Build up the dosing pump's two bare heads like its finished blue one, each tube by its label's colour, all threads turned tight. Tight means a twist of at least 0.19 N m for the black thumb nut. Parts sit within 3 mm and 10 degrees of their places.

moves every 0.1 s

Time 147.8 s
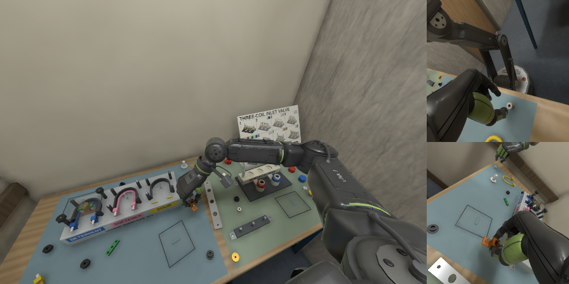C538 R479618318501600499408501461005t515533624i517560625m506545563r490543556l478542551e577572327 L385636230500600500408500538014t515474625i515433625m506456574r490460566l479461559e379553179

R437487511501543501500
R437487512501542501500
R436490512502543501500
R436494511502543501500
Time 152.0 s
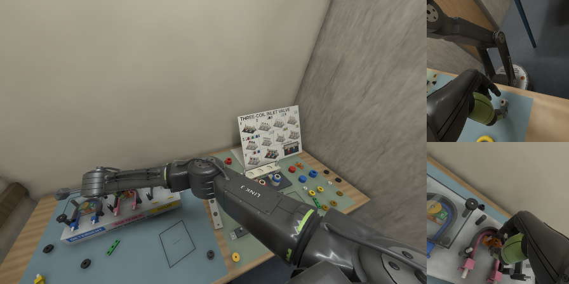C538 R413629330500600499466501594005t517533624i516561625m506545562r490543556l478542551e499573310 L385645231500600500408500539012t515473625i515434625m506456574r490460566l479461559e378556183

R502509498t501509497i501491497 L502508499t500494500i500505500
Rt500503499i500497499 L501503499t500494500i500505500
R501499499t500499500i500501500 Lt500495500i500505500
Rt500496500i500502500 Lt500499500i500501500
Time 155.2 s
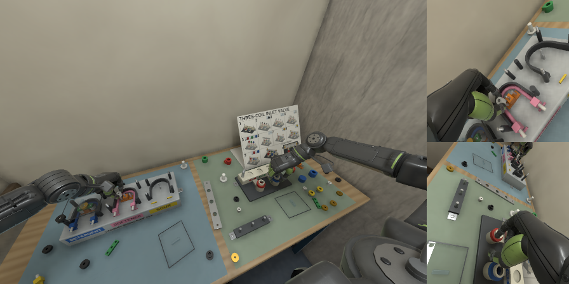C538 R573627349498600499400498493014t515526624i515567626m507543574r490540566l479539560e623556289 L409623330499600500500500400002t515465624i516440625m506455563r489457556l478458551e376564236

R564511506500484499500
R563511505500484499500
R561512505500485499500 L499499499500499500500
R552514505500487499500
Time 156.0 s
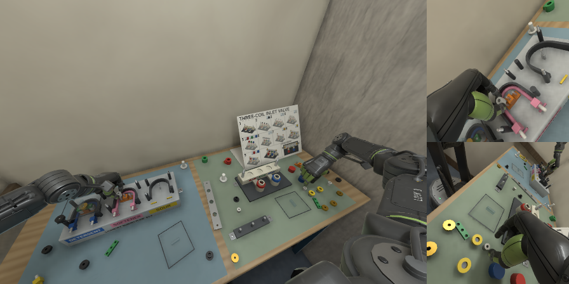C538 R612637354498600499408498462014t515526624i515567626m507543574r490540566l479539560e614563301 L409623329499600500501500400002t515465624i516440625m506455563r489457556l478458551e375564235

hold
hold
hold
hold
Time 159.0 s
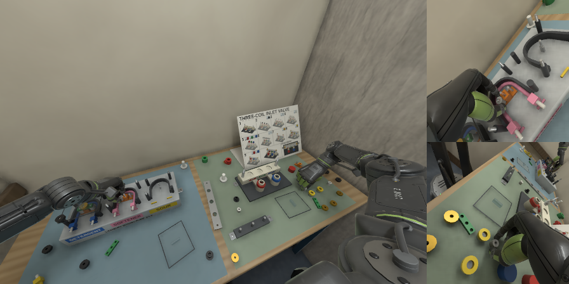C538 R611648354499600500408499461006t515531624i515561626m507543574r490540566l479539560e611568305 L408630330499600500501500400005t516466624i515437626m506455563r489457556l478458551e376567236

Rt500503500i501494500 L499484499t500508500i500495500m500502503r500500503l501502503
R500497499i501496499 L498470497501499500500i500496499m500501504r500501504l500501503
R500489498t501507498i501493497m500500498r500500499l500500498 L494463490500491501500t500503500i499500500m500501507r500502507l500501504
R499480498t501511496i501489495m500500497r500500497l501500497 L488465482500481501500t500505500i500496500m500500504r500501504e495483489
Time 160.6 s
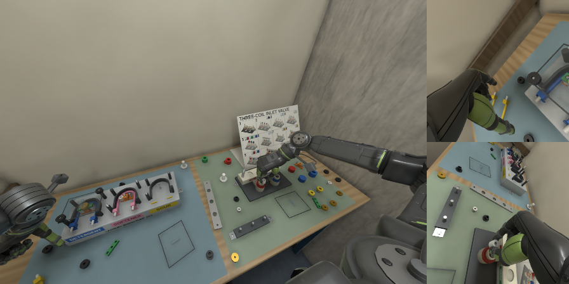C538 R552624347500600499400500495004t515532624i517557626m507544564r490542557l478541552e620558294 L376621283503599489597500525062t515506624i515401626m506456574r490460566l479461559e373563222

R435491492500512501500t503512497m500501499r499501499l500501499e486503523 L474524463497460499500
R435491492500512500500e481501528 L476524465498462499500
R436491492500512500500 L479523470498468499500
R436492492500512500500 L484522476498475499500
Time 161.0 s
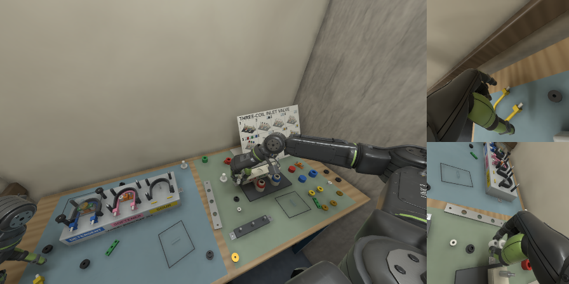C538 R524621343500600499401500512004t516533624i517557626m507545563r490542556l478542551e612559306 L366632268512599489569500572062t515506624i515401626m506456574r490460566l479461559e373567217

R437492493500511501500 L491513486499486499500
R436491493500511501500 L497504495500495500500
R437491493500512501500
R437491493501512500500e447501533
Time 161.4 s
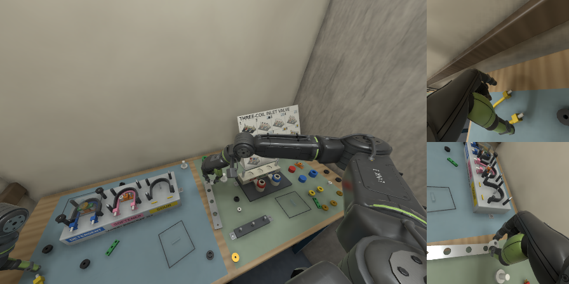C538 R496618340500600499404500528004t516533624i517557626m507545563r490542556l478542551e594561321 L364636265514599490559500580062t515506624i515401626m506456574r490460566l479461559e373568216

R437492493501512500500e440500530 L501499499
R436492493500512501500e436501525
R437495492500512501500 Le500498502
R437495492501512501500
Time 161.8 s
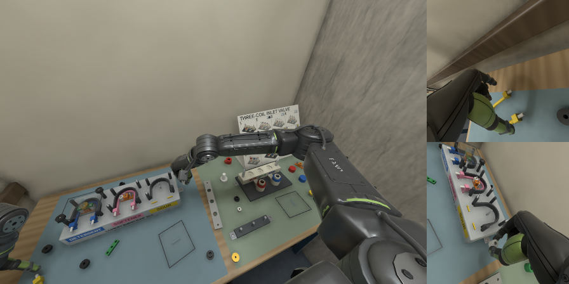C538 R469615337500600499410501544004t516533624i517557626m507545563r490542556l478542551e568561331 L364636265514599490560500580062t515506624i515401626m506456574r490460566l479461559e373568216

R436497493501512500500
R437499493500512500500
R436498492500511501500
R438499493500511501500e431501486
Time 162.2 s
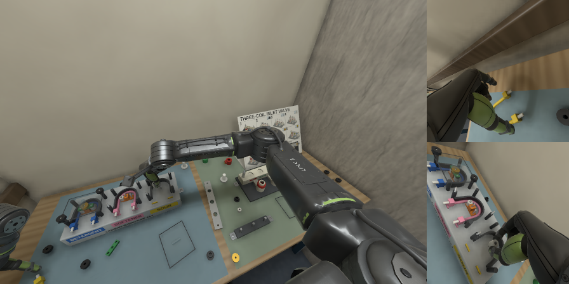C538 R441615333501600499419501559004t516533624i517557626m507545563r490542556l478542551e537563331 L364637265514599490560500580062t515506624i515401626m506456574r490460566l479461559e374568216

R440502493500511501500e433500480
R444506494501510501500
R462516496501507500500
R482525498500504500500
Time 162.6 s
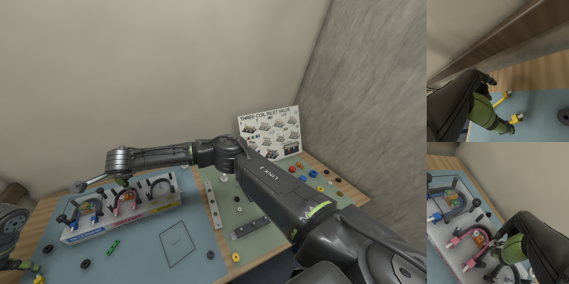C538 R418618331501600500428501569004t516533624i517557626m507545563r490542556l478542551e513564322 L364636265514599490560500580062t515506624i515401626m506456574r490460566l479461559e374568216

R496520500500502501500
hold
hold
hold
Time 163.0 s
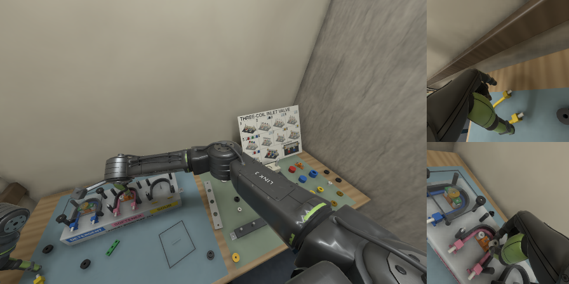C538 R416623330500600499429500571004t516533624i517557626m507545563r490542556l478542551e511568320 L364636265514599490560500580062t515506624i515401626m506456574r490460566l479461559e374568216

hold
hold
R503499499
L503498499
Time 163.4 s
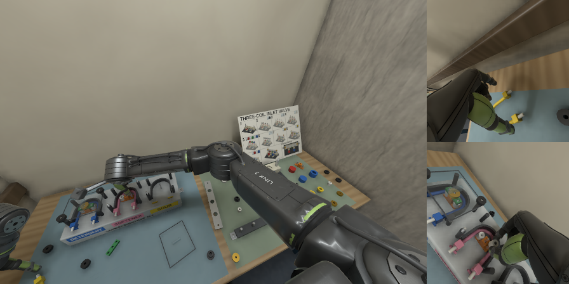C538 R416623330500600500429500571004t516533624i517557626m507545563r490542556l478542551e511568320 L364636265514599490560500580062t515506624i515401626m506456574r490460566l479461559e374568216

R503499500
hold
hold
hold
R502500500
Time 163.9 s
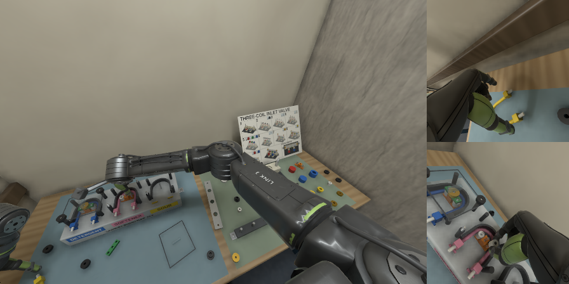C538 R416623331500600500429500571004t516533624i517557626m507545563r490542556l478542551e512568320 L365636265514599490560500580062t515506624i515401626m506456574r490460566l479461559e374568216

R502501502
R502503502
R502504501
R502505500
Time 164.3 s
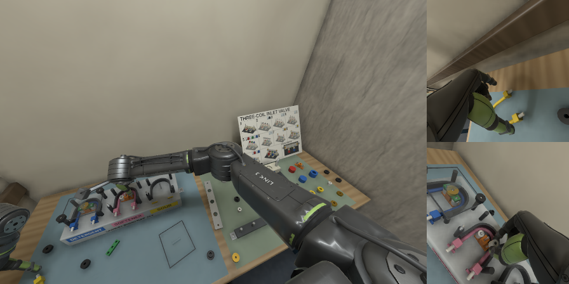C538 R416625331500600500429500570004t516533624i517557626m507545563r490542556l478542551e512569320 L365636265514599490560500580062t515506624i515401626m506456574r490460566l479461559e374568216

R501505500
hold
hold
hold
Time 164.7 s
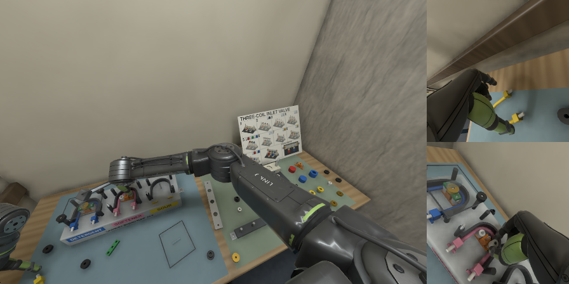C538 R416627332500600500429500571004t516533624i517557626m507545563r490542556l478542551e512570320 L365636265514599490560500580062t515506624i515401626m506456574r490460566l479461559e374568216

R502505499t503520493i502481492m500499501r500500501l501499501 L503509500
R502511500t505530487i505471485 L504519500
R501511500t505532485i507469484r500501500 L504521500
R501507499t503525490i505476489 L502518500t500494500i500506500
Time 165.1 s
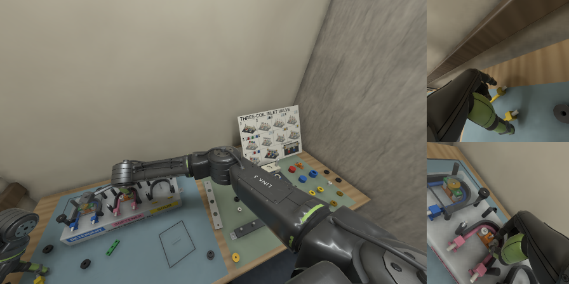C538 R416631332500600500429500571002t517534624i516557626m507544563r490543557l478541552e511572319 L366644265514598490560500580062t515505625i515401626m506456574r490460566l479461559e374570218

Rt500508498i501492497r500500499 L501513499t500497501i500504501
Rt499498500i500501500r500499500 L501508499t500486502i500513502m500500498r500500498l500500499
Rt499496500i499503500 Lt500497499i500502499m499500500r500500499l501500500
R502496500t499494500i499504499 Lt500503499i500497499
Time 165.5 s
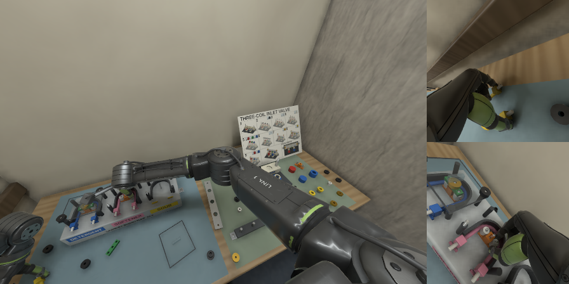C538 R416631332500600499429500571005t517532624i515561626m507544564r490542557l478541552e511572319 L365647265514599490560500580052t515499625i515408626m506456574r490460565l479461559e375572219

R502484500t498492500i499507499m500499504r500498503l500499503e499489502 L502499500t500493501i500507501m500500499r500500499l500500499
R504471500t498493501r500499506 Lt501474499i502526499m501500497r500500497l500500498
R515464503500503500500t499499500i500503500r500499505 Lt502463496i503536496l501500497
R529464507500507500500t499499500i500503500m500498504l501498503 L501497499m500500497r500500497
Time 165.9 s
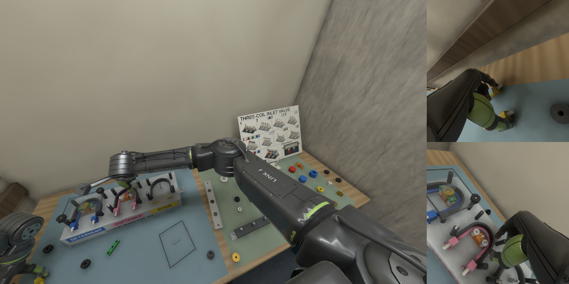C538 R421620333500600500432500573014t515526624i515567625m507543568r490540562l478540555e514566322 L366647265514599490560500580048t516497625i516410626m507456571r490460563l479461557e375572219

R545477512500511500500m500498504r500500502l501498503e534487518 L501489499i502533496m500500497r500500497l501499497
R557491515500514500500r500500502l501499503e542494518 L502479500m500500497
R564499517500515500500m500500502r500500502e547499516 L503469501500501500500m500500497r500500497l500500498
R564500517500516500500r500500502e547501512 L506464503500505500500m500500497r500499497l500500498
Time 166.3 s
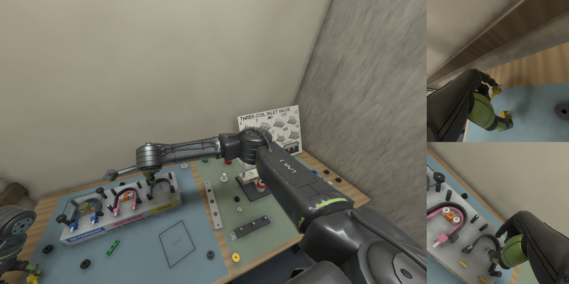C538 R444616340500600500448500585015t515525624i515569625m507542572r490540565l479539558e532563330 L366637265514599490561500579048t516497625i516410626m506456567r490460559l479461554e374569217

R563500517499516500500l500500501e546501508 L515467510500517500500
R563500517499516499500m499501501l500500501e546500505 L525472518500530501500m500500497r500499498l500499498
R564500518500516499500e547500502 L532478524500537501500
R564500517500516500500m500501501e548498499 L535482525501540500500e500489514
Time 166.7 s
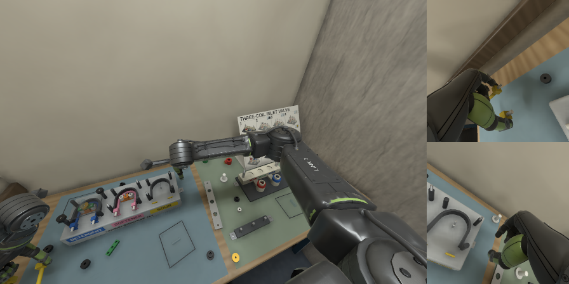C538 R471616348500600500469500595016t515525624i515569625m506542573r490540566l479539559e553563333 L376627274507599486589500545048t516497625i516410626m506456564r490459557l478460552e373566219

R564500517500516500500m500501501e549498496 L535483525501541500500m500499498r500499499l500499499e501486515
R563500516499515499500m500501501e547498492 L534483524501540500500e501491513
R562500517499515499500m500501501e546498489 L534483525501540500500e501493512
R562500517500516500500m500501501e546499486 L534483524501540500500r499499499l500499500
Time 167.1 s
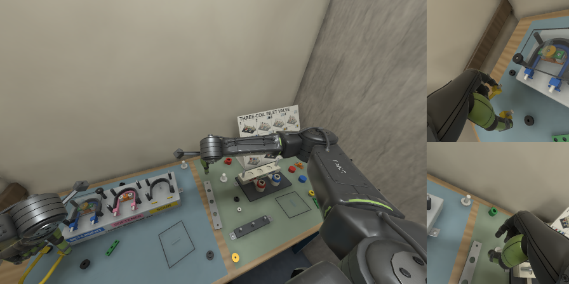C538 R497616356500600499492501600016t515525624i515569625m506543574r490540566l479539559e574562330 L390620285497599485599501486049t516497625i516410626m506455562r490458556l478459551e373561224

R562500517500516500500e543496484 L534483525501541500500
R562500516500515499500 L534485524501541499500
R562500516500515499500 L534488524501541499500
R562499516500516500500 L534490524501541499500
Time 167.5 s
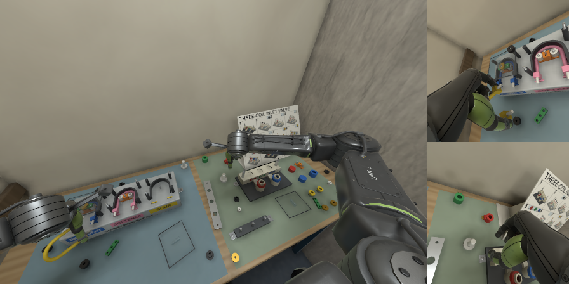C538 R523616364500600499515501599017t515525624i515569625m506544574r490540566l479539559e593561322 L404614296490599490573501431049t516497625i516410626m506455562r489457556l478458551e373558227

R562499517500516500500 L534493524501541499500
R562500517500516500500e530493477 L533494525501542499500
R560500516500515499500 L533496525501542499500
R562499517500515499500 L533497525501542499500
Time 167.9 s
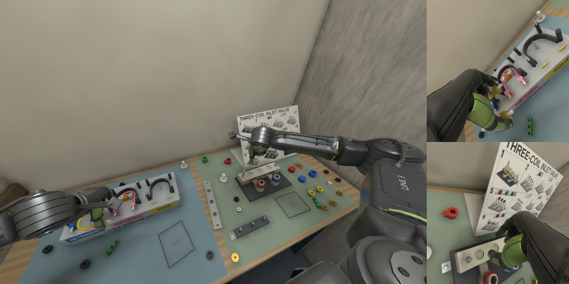C538 R549617372500600499538501592017t515525624i515569625m506544574r490540566l479539559e606559312 L418612307486599498518500402049t516497625i516410626m506455562r489457556l478458551e373558229

R562500517500515500500 L533499524500542498500
R562499516500516500500 L532499525500542498500
R561499516500516499500 L532499525500541498500
R560499516500516500500 L532499525500541498500
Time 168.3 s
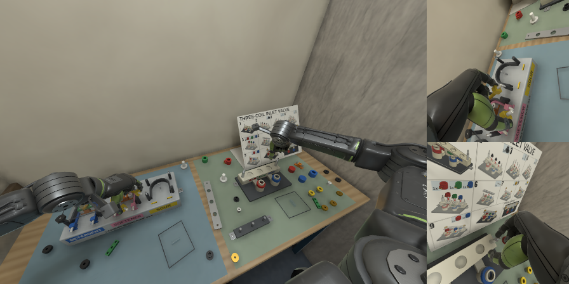C538 R576617380499600499559502581017t515525624i515569625m506544574r490540566l479539559e613558304 L432612319488599505457499410049t516497625i516410626m506455562r489457556l478458551e375557236

R561499516501515500500 L531498525500542498500
R560501516501515499500 L531499525500541499500
R559509515500515499500 L529505523500539499500
R556518515500515500500e496502505 L526513520500535499500
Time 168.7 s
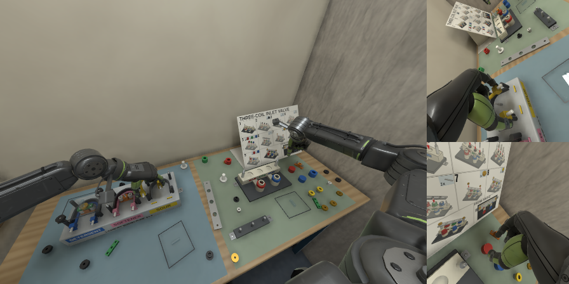C538 R602621388499600499575502566017t515525624i515569625m506544574r490540566l479539559e615559301 L446614330494599509414499450049t516497625i516410626m506455562r489457556l478458551e382559251

R551527514501513500500e491505511 L515523512501522499500e517517524
R546532513501512499500 L505528503e509516510
R538532509500510499500 L499519498501502500500e503510502
R528526506501507499500 L498506498
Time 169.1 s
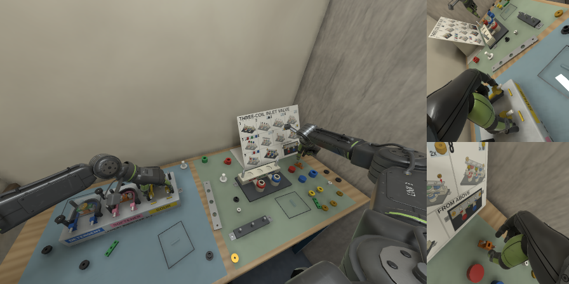C538 R621634394499600499585502552017t515525624i515569625m506544574r490540566l479539559e610562306 L448623332496599510407500462049t516496625i516410626m506455562r489457556l478458551e386565256

R514515502501504499500
R503505500
hold
hold
hold
